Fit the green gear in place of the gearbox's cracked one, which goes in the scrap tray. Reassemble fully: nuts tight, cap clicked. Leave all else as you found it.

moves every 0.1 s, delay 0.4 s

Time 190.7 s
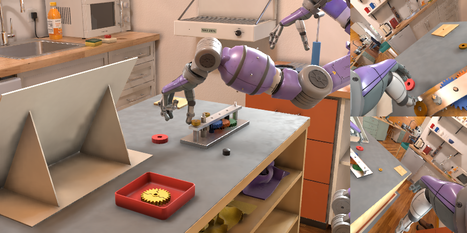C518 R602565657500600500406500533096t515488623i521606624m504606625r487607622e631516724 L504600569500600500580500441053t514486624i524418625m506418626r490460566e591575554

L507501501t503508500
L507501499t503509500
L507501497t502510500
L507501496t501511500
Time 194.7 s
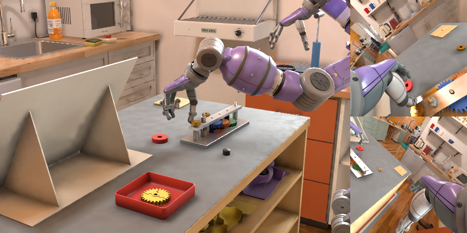C518 R602565657500600500406500533096t515488623i521606624m504606625r487607622e631516724 L506600570500600500580500441052t515485624i524418625m506418626r490460566e592577553

L507500495t499511501
L506500494t496511500
L505501493t494510500
L504501493t493508500
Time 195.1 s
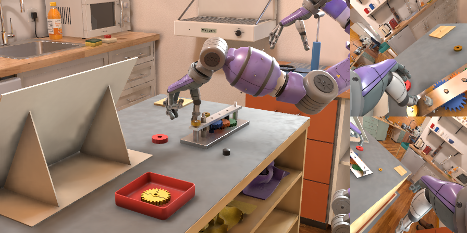C518 R602565657500600500406500533096t515488623i521606624m504606625r487607622e631516724 L508600571500600500580500441052t520485624i524418625m506418626r490460566e594578551

L503500492t492506500
L502500492t491503500
L500500492t491499499
L499500492t492497499
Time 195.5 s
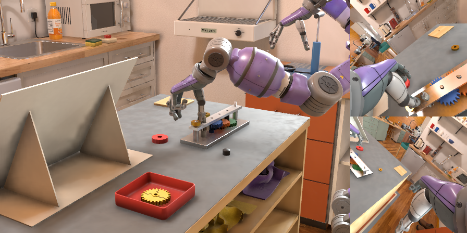C518 R602565657500600500406500533096t515488623i521606624m504606625r487607622e631516724 L510600569500600500581500441061t520493625i524418625m506418625r490460566e596579548

L498500493t493494499
L497500494t495493500
L497500495t497492500
L496500495t499491500
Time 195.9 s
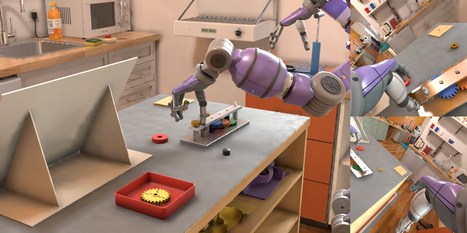C518 R602565657500600500406500533096t515488623i521606624m504606625r487607622e631516724 L511600566500600500581500441064t514497624i524418625m506418626r490460566e597578548

L494500496t500491500
L494500498t501491500
L494500500t503494500
L494500500
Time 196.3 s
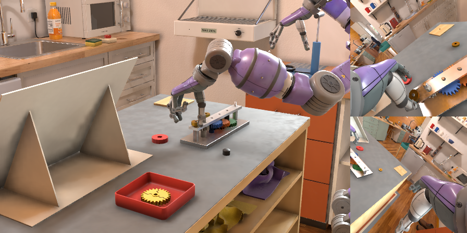C518 R602565657500600500406500533096t515488623i521606624m504606625r487607622e631516724 L510600564500600500581500441060t511493624i524418625m506418626r490460566e596577548

L494499501t504495500
L494500502t504496500
L495500503t505497500
L495500503
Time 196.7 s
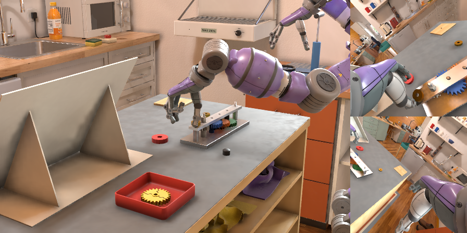C518 R602565657500600500406500533096t515488623i521606624m504606625r487607622e631516724 L507600563500600500581500441056t511488624i524418625m506418626r490460566e594576551

L496500504t504500500
L497500505
L497500505t503501500
L498500506t504501500
